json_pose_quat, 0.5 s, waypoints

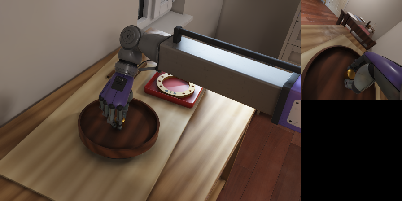R 757 -183 851, 1 0 -100, 13 99 0, 25, tips 15 25 122, 24 65 123, 6 65 124, -8 32 78, -18 32 70. Base. Camera 572 487 1484, 12 -77 -62, -97 -23 10
{"arm": {"position": [0.757, -0.183, 0.851], "rotation": [0.003, 0.067, 0.998, 0.000], "gripper": 0.025, "thumb": [0.015, 0.025, 0.122], "index": [0.024, 0.065, 0.123], "middle": [0.006, 0.065, 0.124], "ring": [-0.008, 0.032, 0.078], "little": [-0.018, 0.032, 0.070]}, "base": [0.000, 0.000, 0.000]}

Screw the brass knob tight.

{"arm": {"rotation": [-0.002, 0.374, 0.928, 0.000], "gripper": 0.006, "thumb": [0.017, 0.048, 0.114], "index": [0.022, 0.055, 0.120], "middle": [0.006, 0.054, 0.119], "ring": [-0.008, 0.030, 0.072], "little": [-0.016, 0.031, 0.064]}}
